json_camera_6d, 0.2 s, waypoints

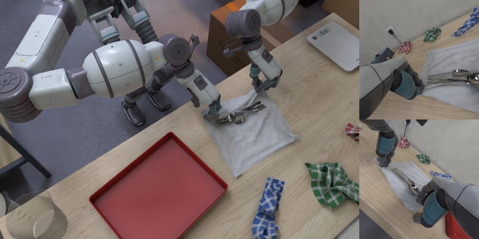R 81 -38 1062, 0 50 87, 73 59 -34, 34, tips 21 30 153, 31 86 155, 6 85 154. L 283 -114 1104, 0 51 86, -87 -43 25, 0, tips 19 -51 153, 31 -58 154, 7 -63 155. Base. Camera 1790, 0 -50 -87
{"right": {"position": [0.081, -0.038, 1.062], "rotation": [0.686, -0.632, 0.361, 0.727, 0.595, -0.343], "gripper": 0.034, "thumb": [0.021, 0.030, 0.153], "index": [0.031, 0.086, 0.155], "middle": [0.006, 0.085, 0.154]}, "left": {"position": [0.283, -0.114, 1.104], "rotation": [-0.499, 0.745, -0.442, -0.866, -0.430, 0.254], "gripper": 0.000, "thumb": [0.019, -0.051, 0.153], "index": [0.031, -0.058, 0.154], "middle": [0.007, -0.063, 0.155]}, "base": [0.000, 0.000, 0.000]}

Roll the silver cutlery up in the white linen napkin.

{"right": {"position": [0.083, -0.039, 1.065], "rotation": [0.686, -0.632, 0.360, 0.727, 0.594, -0.343], "gripper": 0.037, "thumb": [0.022, 0.030, 0.153], "index": [0.030, 0.086, 0.155], "middle": [0.006, 0.086, 0.154]}, "left": {"position": [0.282, -0.114, 1.104], "rotation": [-0.499, 0.745, -0.442, -0.866, -0.430, 0.254], "gripper": 0.000, "thumb": [0.025, -0.084, 0.138], "index": [0.028, -0.038, 0.144], "middle": [0.007, -0.051, 0.149]}, "base": [0.000, 0.000, 0.000]}
